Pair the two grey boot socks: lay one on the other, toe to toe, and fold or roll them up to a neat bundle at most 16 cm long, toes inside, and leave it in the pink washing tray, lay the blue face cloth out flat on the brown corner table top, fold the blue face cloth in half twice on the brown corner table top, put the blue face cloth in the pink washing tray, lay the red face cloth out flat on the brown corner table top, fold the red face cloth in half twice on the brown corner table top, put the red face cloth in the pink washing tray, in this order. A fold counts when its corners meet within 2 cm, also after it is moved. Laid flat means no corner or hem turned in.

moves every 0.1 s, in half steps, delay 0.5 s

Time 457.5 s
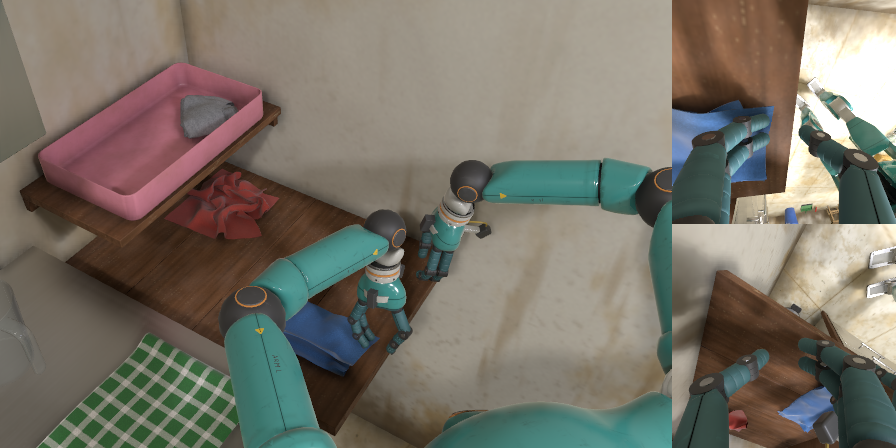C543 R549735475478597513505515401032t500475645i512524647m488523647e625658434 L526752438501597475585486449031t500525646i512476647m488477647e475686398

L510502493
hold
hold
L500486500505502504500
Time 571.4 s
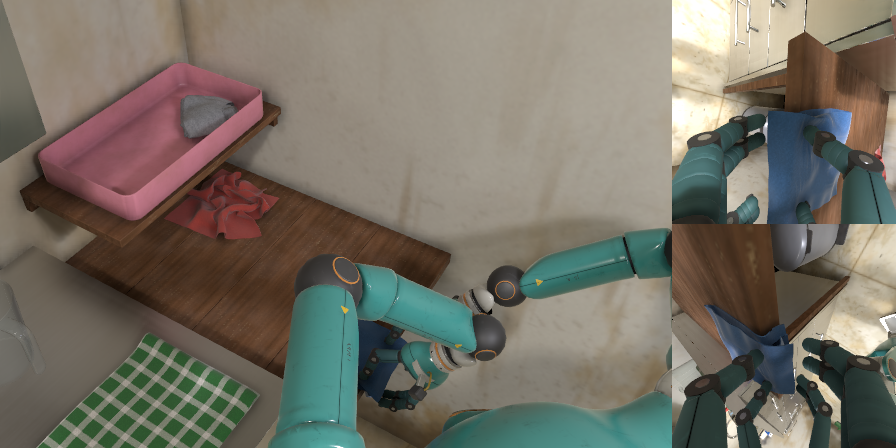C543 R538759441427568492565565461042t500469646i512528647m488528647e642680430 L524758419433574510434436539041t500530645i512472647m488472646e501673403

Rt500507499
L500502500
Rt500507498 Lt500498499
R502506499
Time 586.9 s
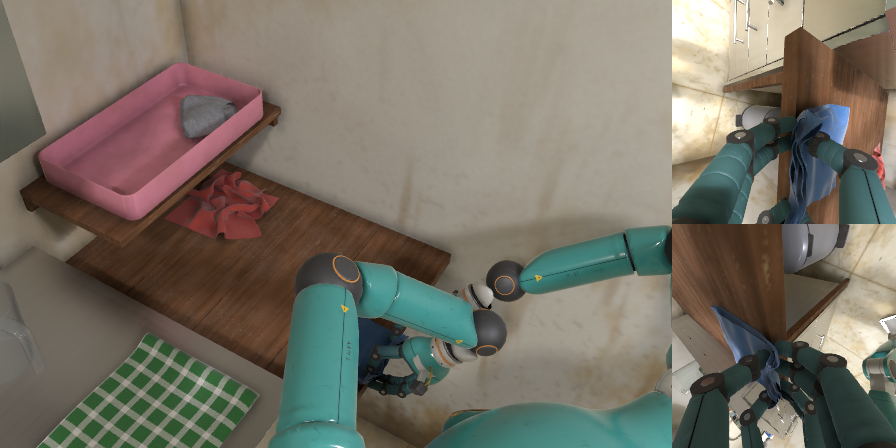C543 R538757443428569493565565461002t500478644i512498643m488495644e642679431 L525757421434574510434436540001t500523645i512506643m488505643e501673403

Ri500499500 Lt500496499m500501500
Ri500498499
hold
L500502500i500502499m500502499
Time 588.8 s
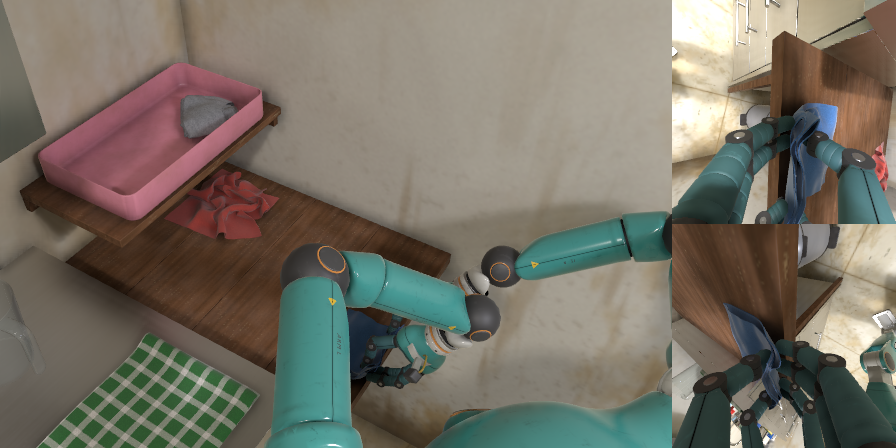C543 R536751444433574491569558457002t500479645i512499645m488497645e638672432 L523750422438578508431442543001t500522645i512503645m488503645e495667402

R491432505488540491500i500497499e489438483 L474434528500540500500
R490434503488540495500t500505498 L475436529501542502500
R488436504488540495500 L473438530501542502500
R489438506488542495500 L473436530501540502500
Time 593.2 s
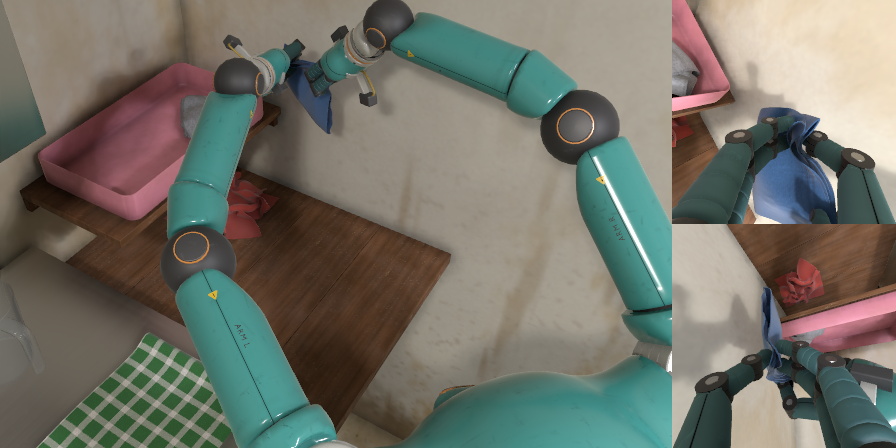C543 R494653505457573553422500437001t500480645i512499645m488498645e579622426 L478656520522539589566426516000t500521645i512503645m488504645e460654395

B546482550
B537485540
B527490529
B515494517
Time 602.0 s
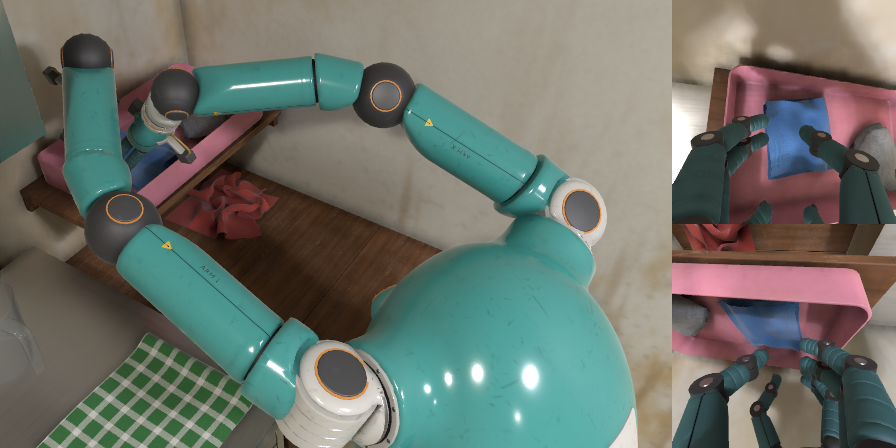C543 R418674486451576543450516415034t500474646i512525646m488525647e520632459 L398674494474587542550475583033t500526645i512475647m488476647e437646401

R508496498493500499500 L505496497503504494500
hold
L501500502
hold
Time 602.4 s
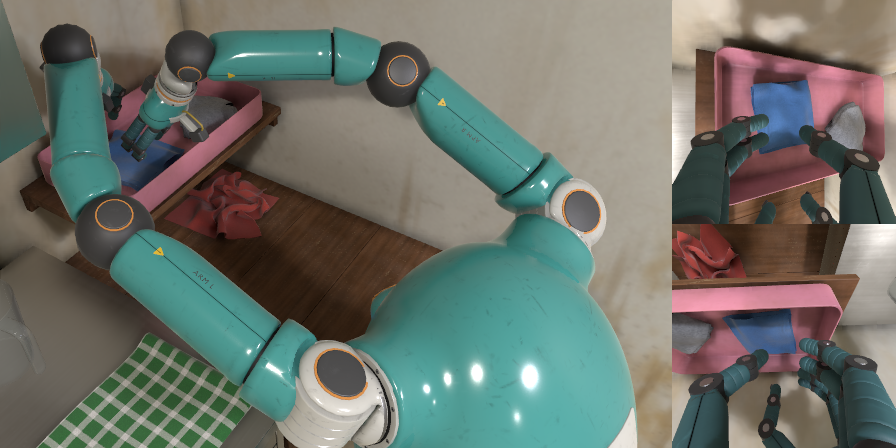C543 R425669484453585526450499413034t500474646i512525646m488525647e526627466 L404669492492587549552462576033t500526645i512475647m488476647e436644398

hold
B498504494
B494510483
B490516472
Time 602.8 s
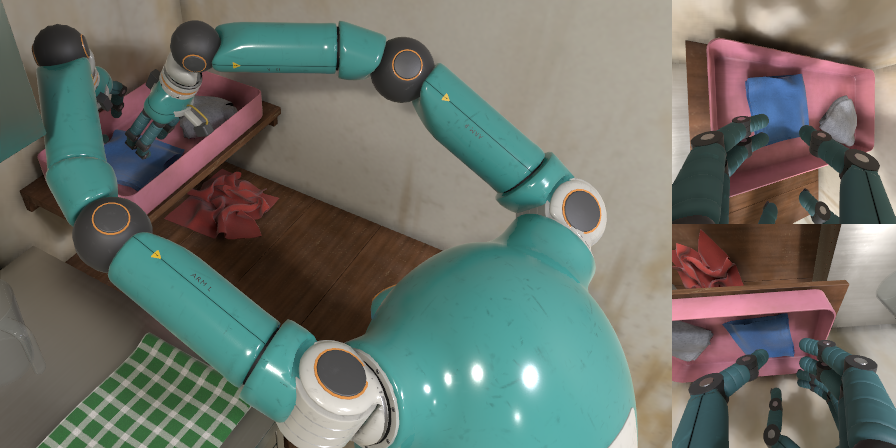C543 R426669483453585523450496414034t500474646i512525646m488525647e527627468 L405669491496586550552459575033t500526645i512475647m488476647e435645398

B487522462
B484528454
B482532448
B482534444
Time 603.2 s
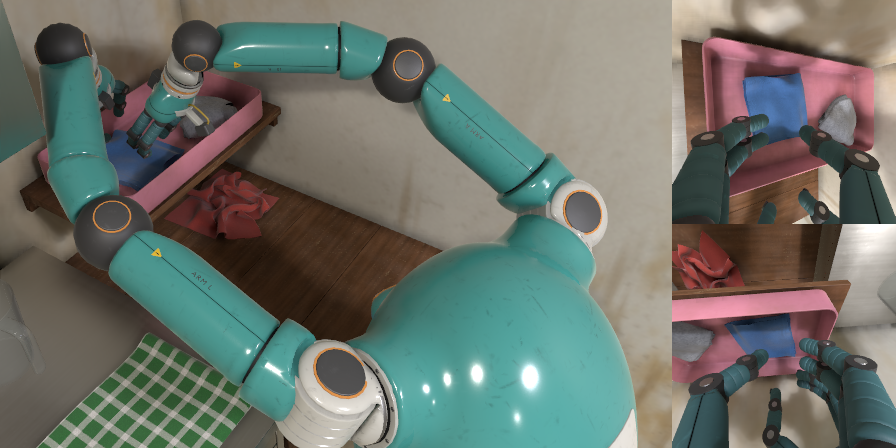C543 R427669484454585524449496414034t500474646i512525646m488525647e527627467 L406669493496586550553459574033t500526645i512475647m488476647e435645398

B481534443
B481534444
B483532447
B485528453
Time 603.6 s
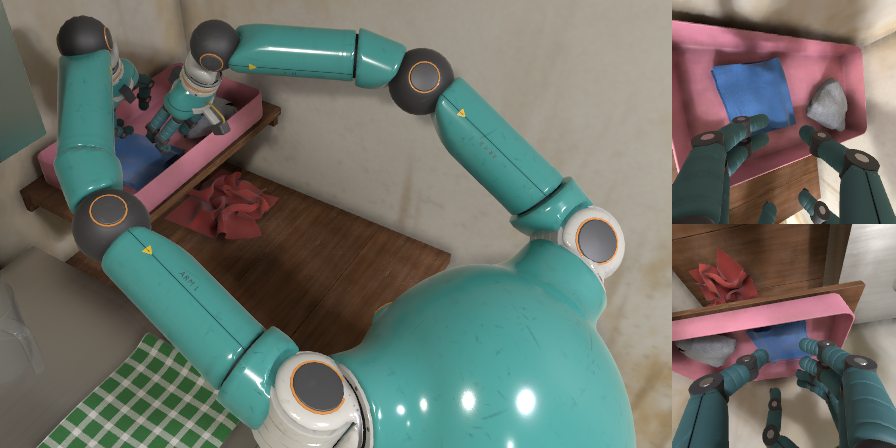C543 R436669488457585529439496421034t500474646i512525646m488525647e533627459 L417669499502586550562459567033t500526645i512475647m488476647e434645401

B487523461
B490517470
B494510481
hold
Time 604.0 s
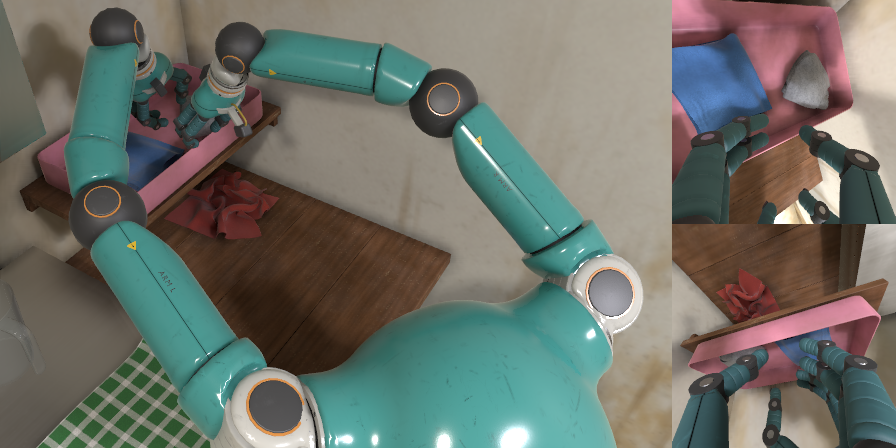C543 R449669490463585536426496433034t500474646i512525646m488525647e540627446 L432669504511586549573459555033t500526645i512475647m488476647e432645405

hold
hold
hold
hold
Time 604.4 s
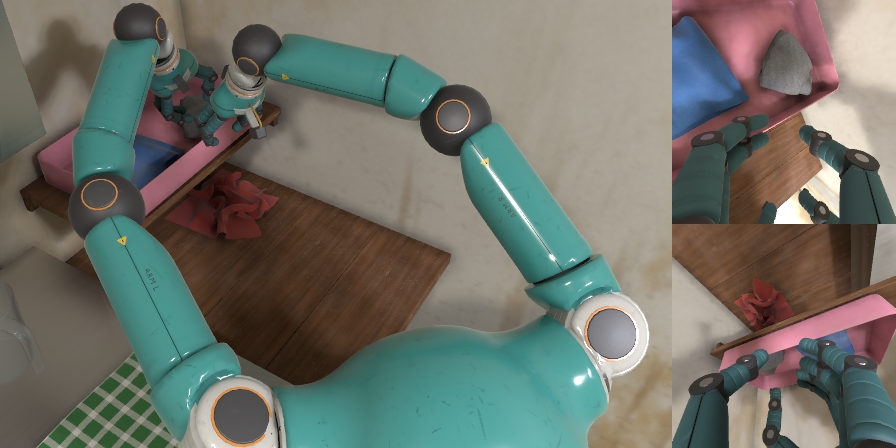C543 R457669491467585540419496442034t500474646i512525646m488525647e543627436 L442669507517586548579459547033t500526645i512475647m488476647e431645409

R519508492499492498500t500504500i500496500m500496500 L517506484499500503500t500496500i500504500m500504500
R543518486500482496500t500512500i500488500m500488500 L535516468498498505500t500488500i500512500m500512500
R565526481499474494500t500512500m500488500 L551524452499498510500i500512500
R576536477497470490500t500506500i500495500m500495500 L562532442497502511500t500494500i500505500m500505500
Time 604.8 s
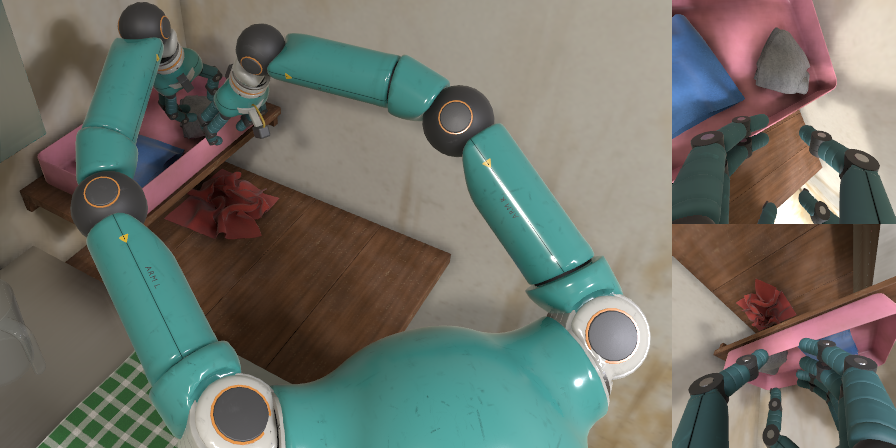C543 R458669492467585540418496442034t500474646i512525646m488525647e543627435 L443669508517586547579459546033t500526645i512475647m488476647e431645410

R579548482499470489500t500505498i500496499m500496499 L557550446493510513500t500496499i500504499m500504499
R575560492500474487500t500503500i500497500m500496500 L548566454489518517500t500497500i500503500m500503500
R569570502501478486500t500504499i500497499m500496499 L536578462487526518500t500496499i500504499m500504499
R562574505501480486500t500508497i500494498m500493498 L531582470485530519500t500492497i500507498m500507498
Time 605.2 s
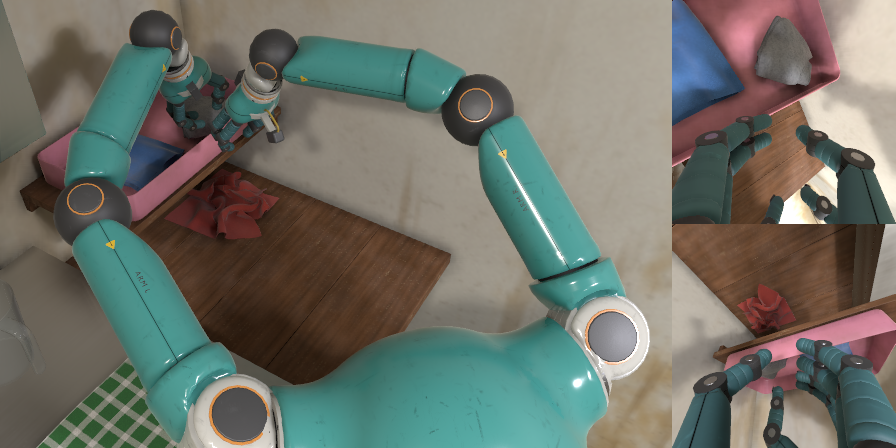C543 R466673489465587536426498433017t500483646i512517647m488517647e555622439 L449672501513587547580463547016t500517645i512483647m488484647e424645405

R561576508503482485500t500501500i500498500m500499500 L529586473485532519500t500499500i500501500m500501500
R561574508503482485500t500502500i500498500m500498500 L526588477488532520500t500495498i500504499m500504499
R555572509502484487500t500497502i500501501m500501501 L519592492491534521500t500502501i500499501m500499501
R546570514502484487500t500501500i500499500m500498500 L513594511494536519500t500496499i500503499m500503499e519530526
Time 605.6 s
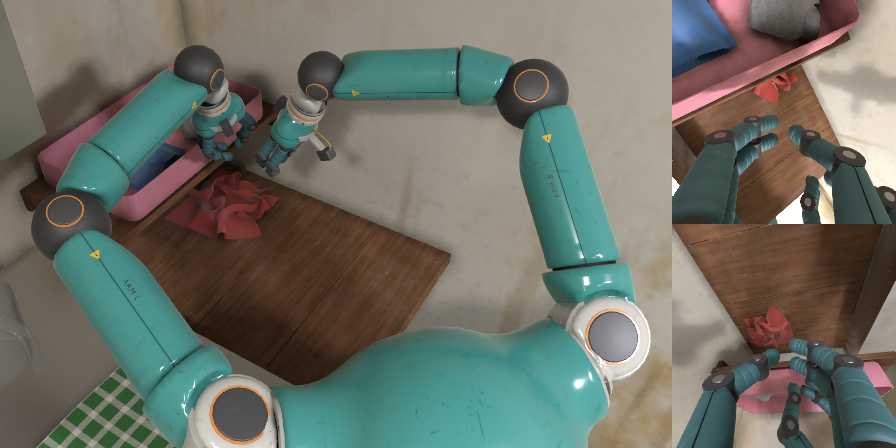C543 R482686486467590530441505419008t500488645i512513646m488512646e571622444 L460686490507591540589476539008t500513645i512488646m488488646e421647402

R536564517503486489500t500498501i500500501m500501501 L503592530499534519500t500503502i500498501m500498501
R526558515504488491500 L492586545503534519500t500503502
R522554515502488492500e495520512 L490584549507534517500
R520552516502488492500m500501500 L489580551509532516500
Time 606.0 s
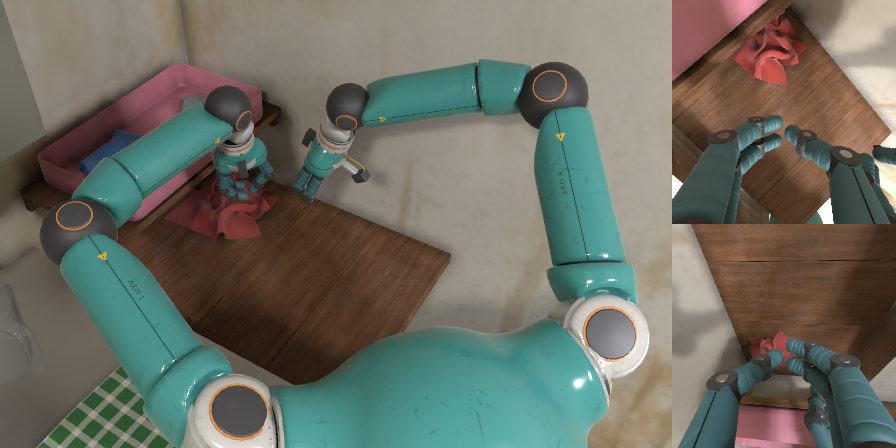C543 R496702488473592527453512412003t500490644i512510646m488509646e579626449 L465705486501595531598494516000t500508643i512491645m488491645e422654406

R517548514502490492500 L486574555508530514500
R514544513503490494500 L487566557508528514500
R511534512502492495500 L488556554507524512500
R507526510502492495500 L490542549506520511500
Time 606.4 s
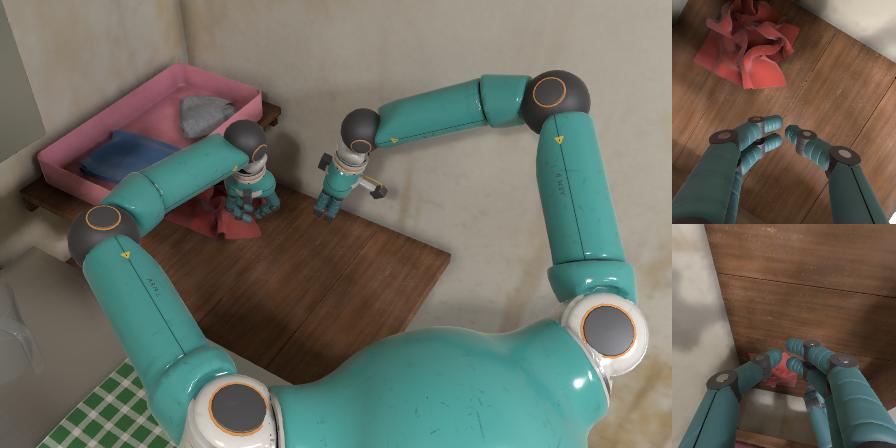C543 R502714491477593527463517409004t500489645i512510647m488510647e580630452 L465723493496595531600506493003t500510645i512490646m488490646e426660411

R504520507502494495500 L492530540506516508500
R503516505501496497500 L494524531506512506500
L495512516
L498504505
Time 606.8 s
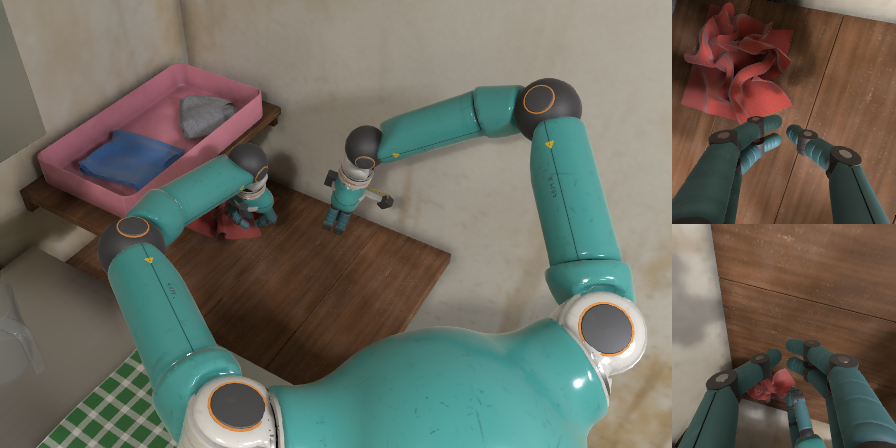C543 R506725494480594527471521406005t500489645i512510647m488510647e579635454 L462739505494593537594518471004t500511646i512490646m488490646e432670416

hold
hold
L500502500
L502514504
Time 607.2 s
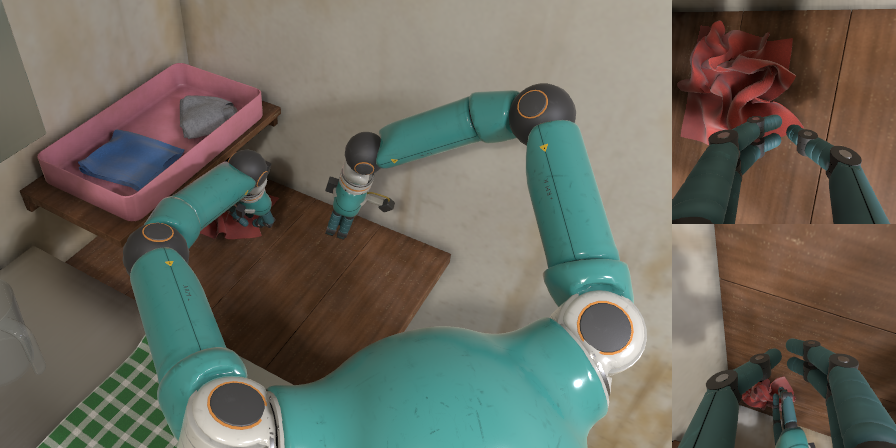C543 R507729495482595527476522406005t500489645i512510647m488511647e578638455 L461745513493591541589524462004t500511646i512490646m488490646e439677420

L504526507
L505524509
L502518508
L502512504
L500504500
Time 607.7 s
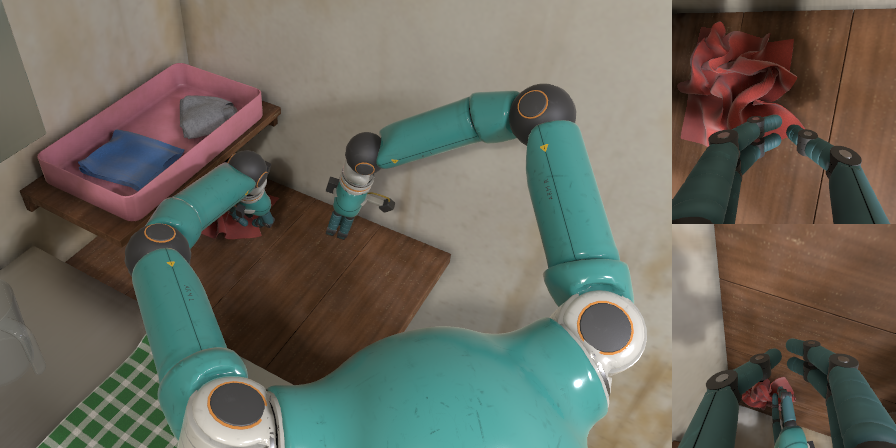C543 R507729495481594527476522406005t500489645i512510647m488511647e578638455 L460746514493591542589524462004t500511646i512490646m488490646e439677420

hold
R500502500 L500500500
L500502500
hold
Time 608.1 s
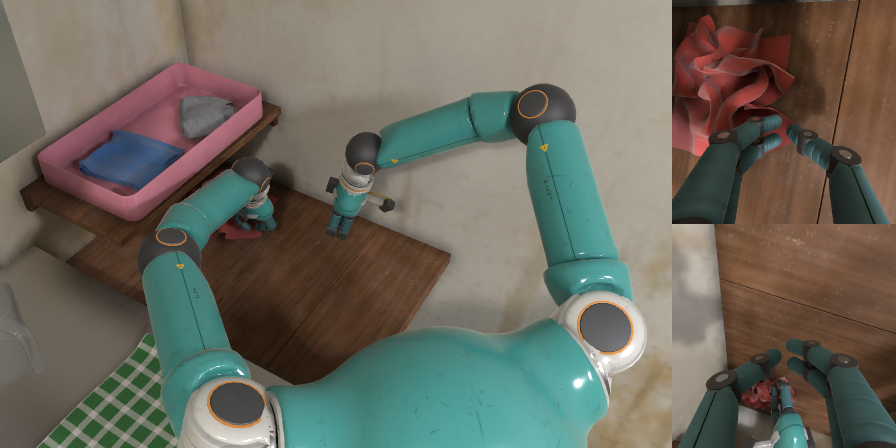C543 R507729495481594527476522406005t500489645i512510647m488511647e578638455 L461751515493591541589524462004t500511646i512490646m488490646e443680421

hold
hold
L500502500
hold
L500502500
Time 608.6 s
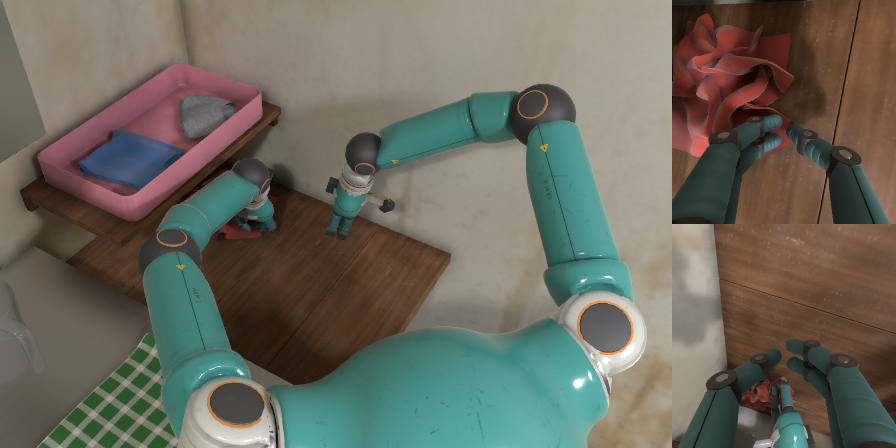C543 R507729495481594527476522406005t500489645i512510647m488511647e578638455 L461751515493591541589524462004t500511646i512490646m488490646e443681421

L500502500
hold
hold
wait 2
L500502500
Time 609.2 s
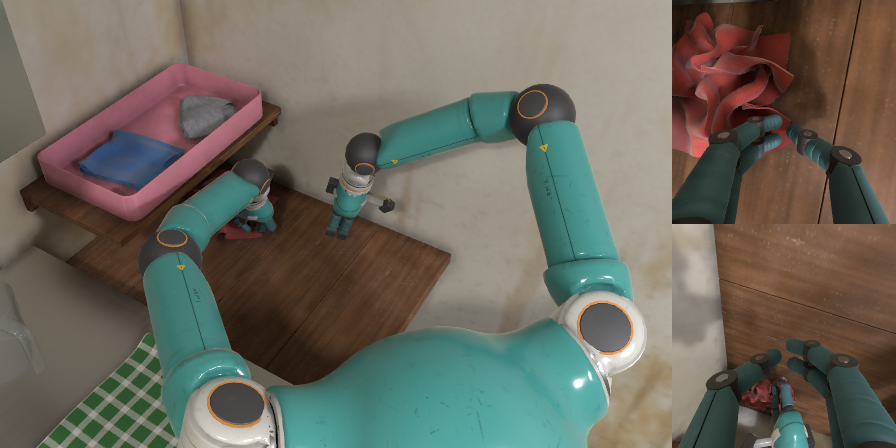C543 R507729495481594527476522406005t500489645i512510647m488511647e578638455 L461752515493591541589524462004t500511646i512490646m488490646e443681421

hold
L500502500
L500502500
hold
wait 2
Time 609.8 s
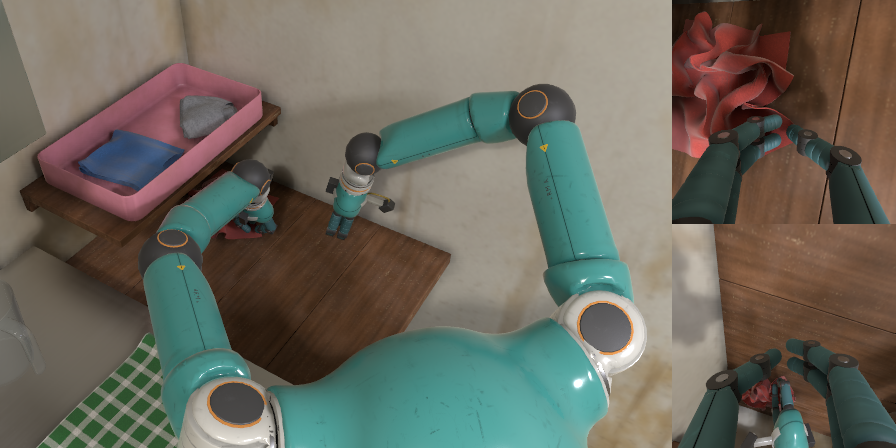C543 R507729495481594527476522406005t500489645i512510647m488511647e578638455 L461752515493591541589524462004t500511646i512490646m488490646e443681421

hold
L500502500
hold
L500502500
L500502500
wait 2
L498502488
L495502469498500501500t500501500
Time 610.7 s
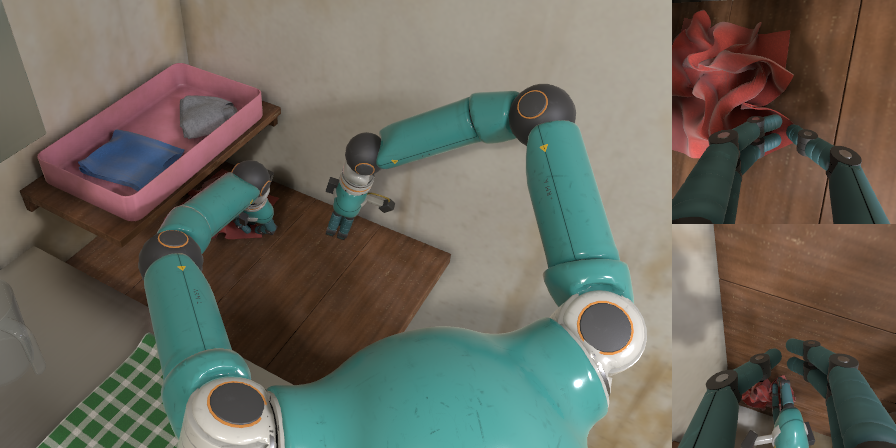C543 R507729495481594527476522406005t500489645i512510647m488511647e578638455 L461752515493591542589524462004t500511645i512490646m488490646e443682421

L489502447496500502500
L489502429495500503500
L489502420495500503500t500502501
L488502418493500504500
L486502419492500502500t500503501
L486502419490500503500
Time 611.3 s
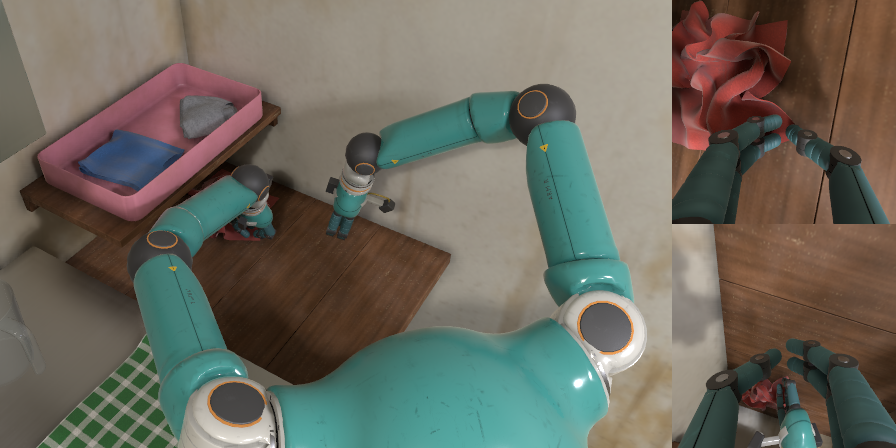C543 R507729495481594527476522406005t500489645i512510647m488511647e578638455 L460753509493591541589524462003t500510645i512490646m488490646e436679418

L484504420489498506500t500503501
L484504420490498507500
L482502421488498507500
L482502419488498507500
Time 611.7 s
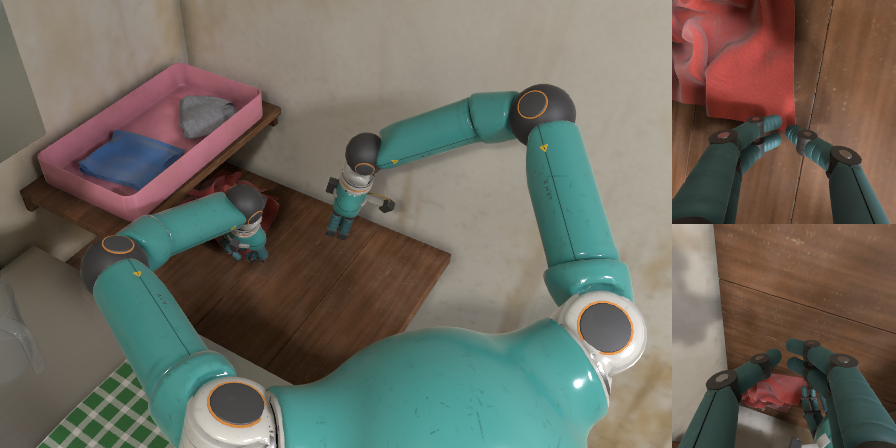C543 R507729495481594527476522406005t500489645i512510647m488511647e578638455 L458753493490592538589525461004t500510645i512490646m488490646e426676412

L481504422488498507500t500504502
L481504422485496506500
L481504426484494504500
L483504434484494504500t500504502
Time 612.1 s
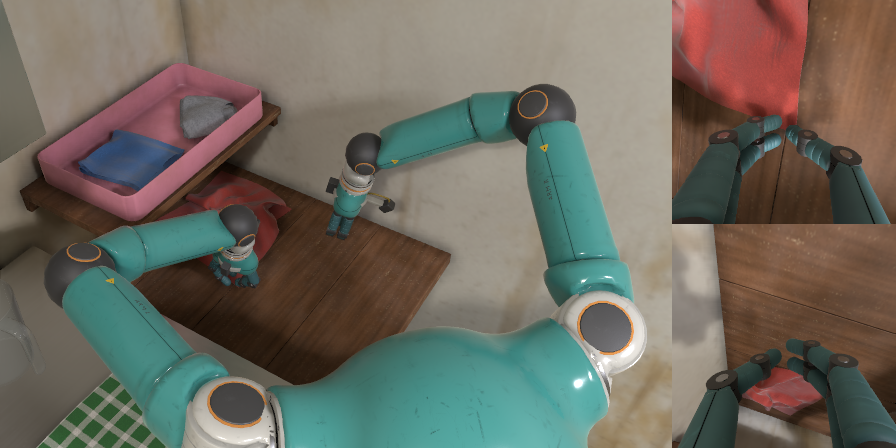C543 R507729495481594527476522406005t500489645i512510647m488511647e578638455 L454753475486594531588526460004t500511645i512490646m488490646e417672404

L485504447486496503500
L489504458489498501500
L492504472493498499500
L496504488496498500500
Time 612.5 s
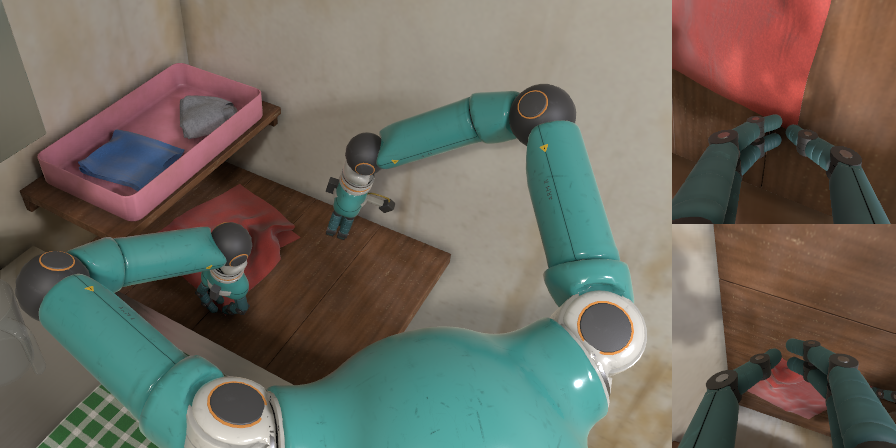C543 R507729495481594527476522406005t500489645i512510647m488511647e578638455 L450752458481596522588526460004t500511645i512490646m488490646e411669397

hold
Lt500504501
hold
R489506501499504503500 L499500503
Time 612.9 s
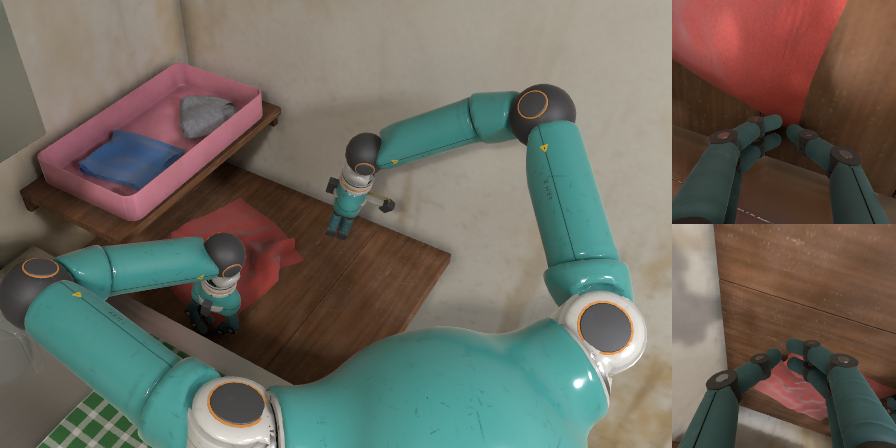C543 R507729495481594527476522406005t500489645i512510647m488511647e578638455 L447752446480597514589524461005t500511646i512490646m488490646e407667392

R474520503499510510500 L501494502
R457536505498516517500 L500488504
R446546506498522522500 L500482504t500499500
R444548505496522522500 L501484506499500498500t500497499
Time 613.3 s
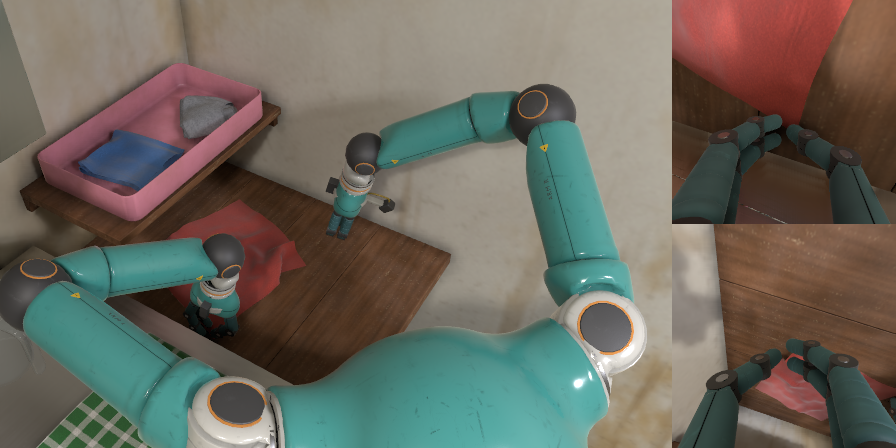C543 R507729495481594527476522406005t500489645i512510647m488511647e578638455 L447752446479597513589524461005t500512645i512490646m488490646e407667392

R448544505497520520500 L502492508498500496500
R457536505498518517500 L502496508498500496500
R467528502499514514500 L502498508498500496500
R478518501499508510500 L501498506
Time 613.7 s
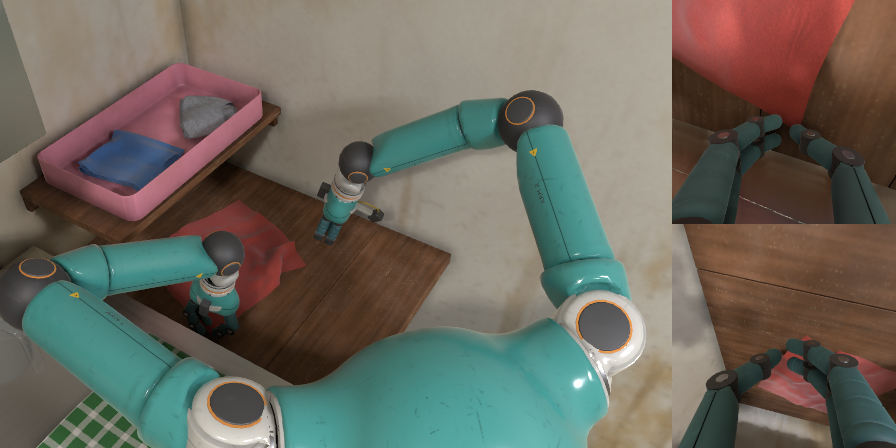C543 R498736496474592528463517409005t500489645i512510647m488511647e573643457 L447750446479597512589524461008t500515646i512490646m488490646e407666392

L501500502499500498500
R498500501501500502500
hold
hold
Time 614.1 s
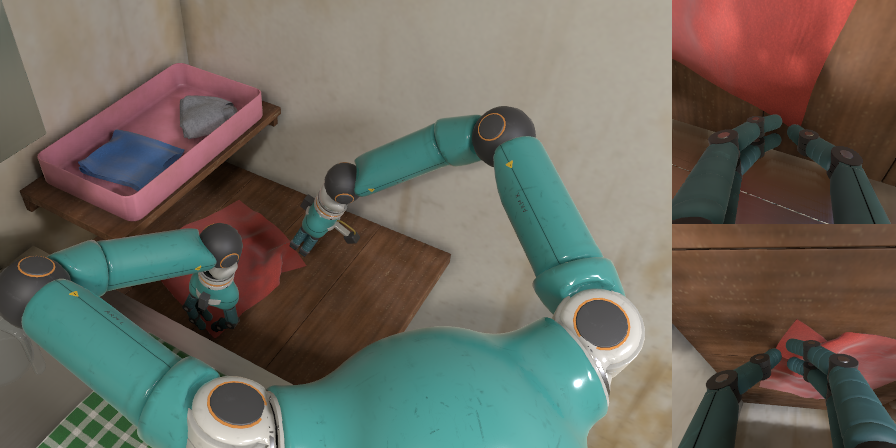C543 R489743497467589530450510414005t500489645i512510647m488511647e567649458 L447749447481598511589522461005t500512646i512490646m488490646e407666392

R500508500 L498506501
R500524500 L498514505
R498534501 L498516508
R497530499 L497510506
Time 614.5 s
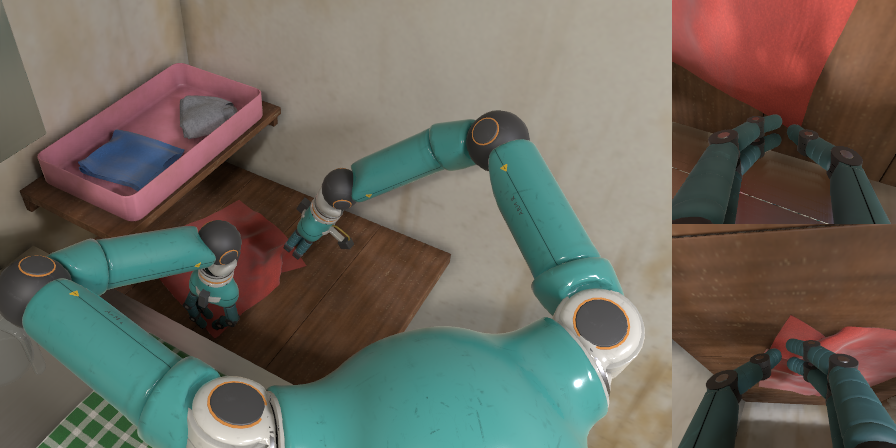C543 R487745497464588531448508415005t500489645i512510647m488511647e565651458 L447749448482598511590520461005t500512646i512490646m488490646e407666392

R499520498 L499502503
R500512500 L501500502
Ri500501500
L500504500
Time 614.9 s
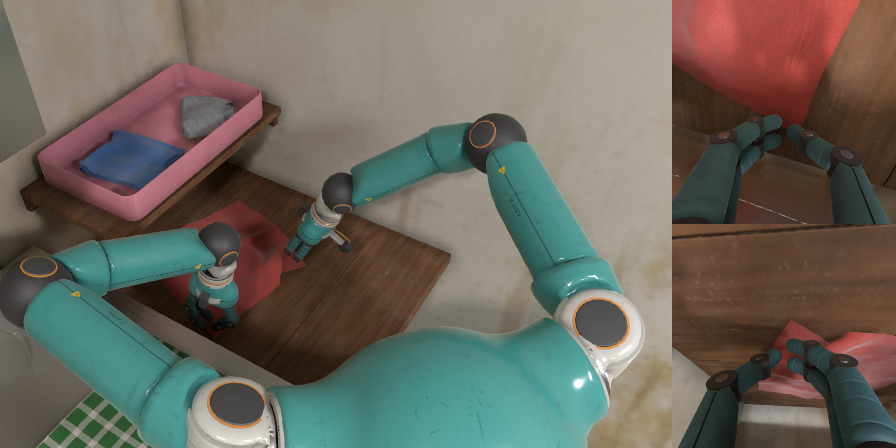C543 R487749497464588531448508415005t500489645i512510647m488511647e564654458 L447751449482598511590520461005t500512646i512490646m488490646e407667393

hold
Ri500502501
hold
hold
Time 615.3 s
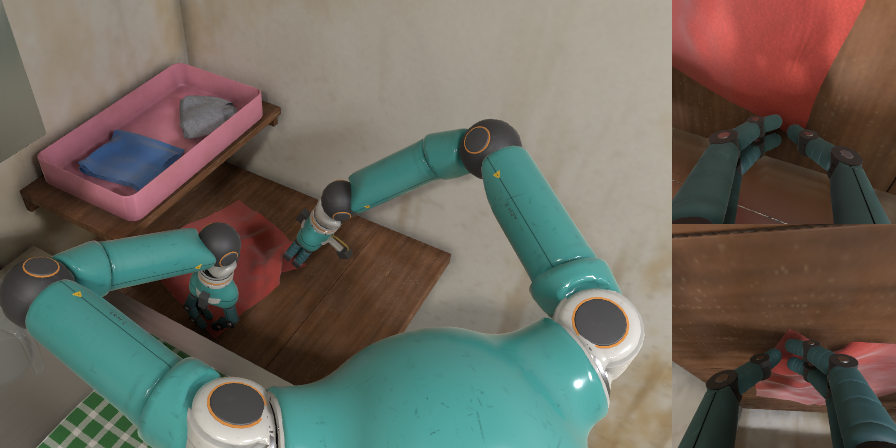C543 R486751497464588531448509415004t500489645i512509646m488511647e563655458 L447751449482598511590520461005t500512646i512490646m488490646e408667393

hold
R503504501i500503502 L498502501
hold
L500502500
Ri500503502
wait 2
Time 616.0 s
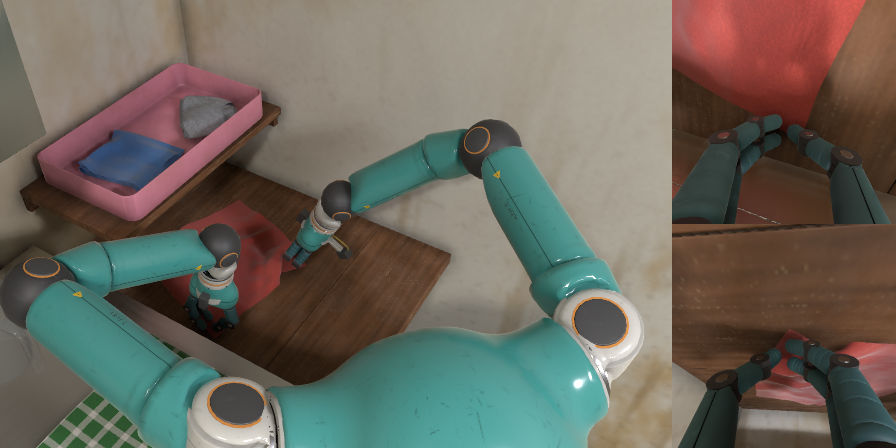C543 R486751497464588531448508415005t500489645i512510646m488511647e563655458 L447752449482598511590520461005t500512646i512490646m488490646e408668393

hold
R500504500 L501502502
hold
L498502501
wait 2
Ri500504502
hold
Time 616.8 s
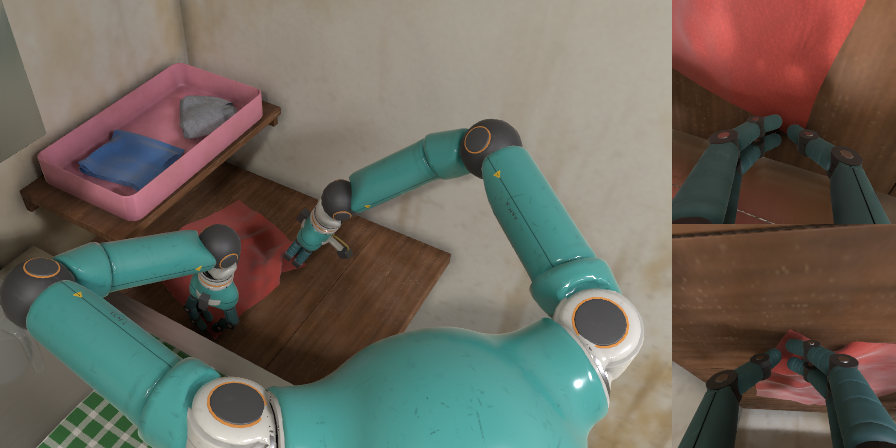C543 R486751497464588531448508415005t500489645i512510647m488511647e563655458 L447752449482598511590520461005t500512646i512490646m488490646e408668393

hold
L500502500t500499500
hold
Ri500504501
hold
L501502502
hold
L498502501t500501500
Lt500502501
hold
R507504496499502498500 L510502493t500502501
R520504491500502496500 L525502480
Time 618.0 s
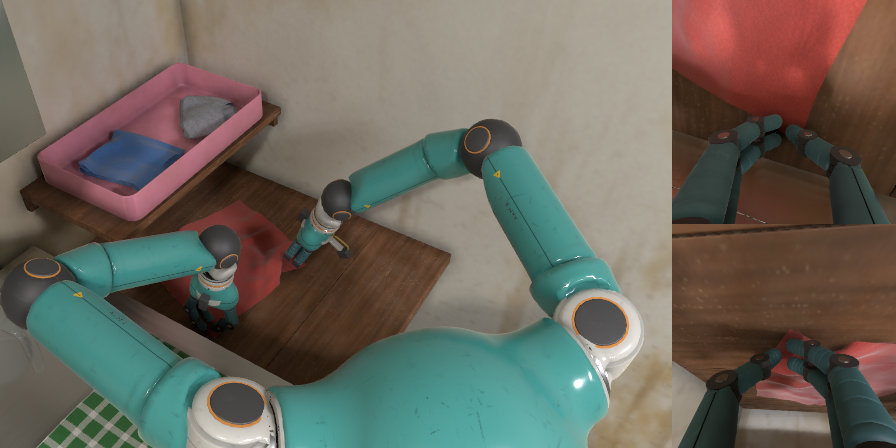C543 R486751498464588531448509415005t500489645i512510646m488511647e563655458 L447753449482598511590520461003t500510645i512490646m488490646e408668393

R538504486500502491500 L543502466497500499500t500503501
R550504482500502487500 L556502456
R555504480499504485500 L565502452499500498500
R557504476499504485500 L568502450498500496500
R559504471496502484500i500502502 L569504451t500503501
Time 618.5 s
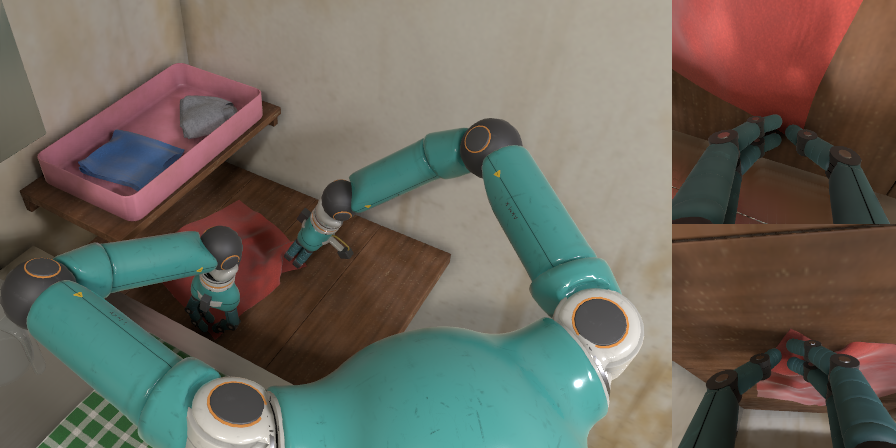C543 R487751497465588531447509415005t500489645i512511647m488511647e563655458 L448753448482598511590520461003t500510645i512490646m488490646e408668393

R560504468495502482500 L568504454495500496500t500504501
R560504468494502480500 L570502453494500494500t500504502
R562504467494502480500i500502501 L570502453496500493500
R562506464493502479500 L571504455497500495500t500504502
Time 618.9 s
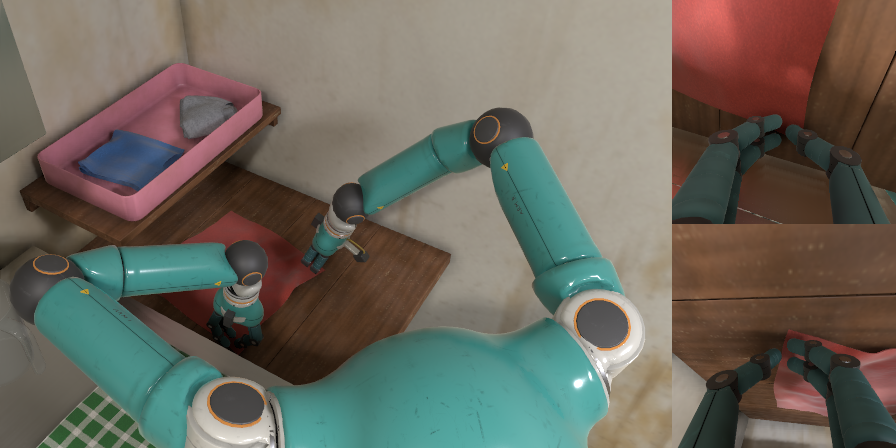C543 R498751493474591531447513416006t500489645i512512647m488511647e566649457 L461752438483598510590519460004t500511645i512490646m488490646e409669396

R564504463493502479500 L572504457495502496500
R561504465493502479500 L567504460495504496500t500505502
R555504468494502480500 L558502464497504495500
R547504473494502485500 L547502470
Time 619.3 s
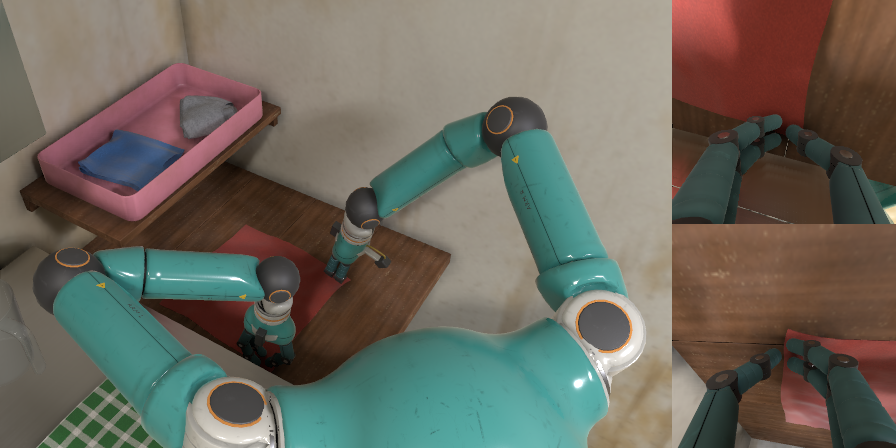C543 R510751486486595528447517417005t500489645i512511647m488511647e570644457 L476752428487599507590515460004t500511645i512490646m488490646e414672402

R537502480495502487500 L539502475496502497500t500505502
R525502487497502490500 L525502484
Ri500502500 L511504492
L503504496
